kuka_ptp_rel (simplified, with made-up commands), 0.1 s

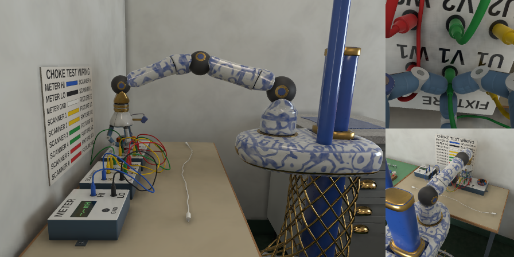R joints 16 68 36 52 -37 68 -51, 685 -15 877, 1 -1 -100, 40 92 -1, 7, tips 0 -11 131, 11 5 131, -10 5 131. Torso joints 564. Base. Camera 443 1138 1210, -4 -98 -21, -100 3 3

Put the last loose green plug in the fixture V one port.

PTP_REL {A1 0.05, A2 -0.15, A3 0.03, A4 -0.03, A5 0.05, A6 0.14, A7 -0.08}
GRIP(38.1)
SET_thumb({thumb_x 0.0, thumb_y -2.0, thumb_z 1.0})
SET_index({index_x 1.1, index_y 1.6, index_z 0.8})
SET_middle({middle_x -2.3, middle_y 1.6, middle_z 0.8})
